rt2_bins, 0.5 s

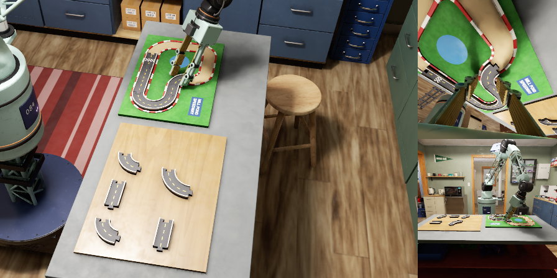R 657 213 47, -33 -32 -89, 69 -72 0, 59. Camera 903 -1192 1262, -6 67 -74, 99 14 5

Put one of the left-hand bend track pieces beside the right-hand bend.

0 127 127 137 128 128 126 159
